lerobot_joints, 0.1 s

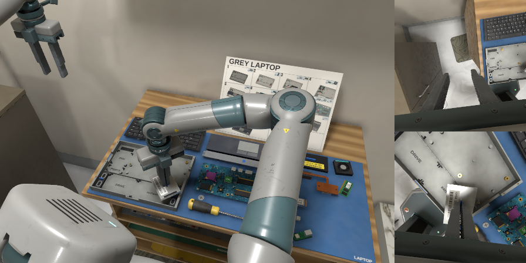R joints 105 20 -102 116 -80 78 61, 486 -26 897, -1 -1 -100, 54 -84 0, 3. L joints 122 34 -105 60 111 -106 15, 698 340 1154, 0 -1 -100, -19 -98 1, 52. Torso joints 607. Base. Camera -56 -180 1696, 69 6 -72, 8 -100 0
{"right_j1.pos": 105.1, "right_j2.pos": 20.1, "right_j3.pos": -102.3, "right_j4.pos": 116.2, "right_j5.pos": -79.9, "right_j6.pos": 78.0, "right_j7.pos": 61.0, "right_grip.pos": 2, "left_j1.pos": 121.8, "left_j2.pos": 34.0, "left_j3.pos": -104.9, "left_j4.pos": 60.4, "left_j5.pos": 111.4, "left_j6.pos": -105.7, "left_j7.pos": 15.1, "left_grip.pos": 40, "t1.pos": 607.4, "forward.pos": 0.0, "left.pos": 0.0, "turn_left.pos": 0.0}

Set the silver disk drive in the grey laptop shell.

{"right_j1.pos": 102.7, "right_j2.pos": 10.4, "right_j3.pos": -99.8, "right_j4.pos": 107.8, "right_j5.pos": -80.3, "right_j6.pos": 79.3, "right_j7.pos": 41.6, "right_grip.pos": 0, "left_j1.pos": 121.9, "left_j2.pos": 34.0, "left_j3.pos": -104.9, "left_j4.pos": 60.4, "left_j5.pos": 111.5, "left_j6.pos": -105.8, "left_j7.pos": 15.1, "left_grip.pos": 40, "t1.pos": 607.4, "forward.pos": 0.0, "left.pos": 0.1, "turn_left.pos": 0.0}
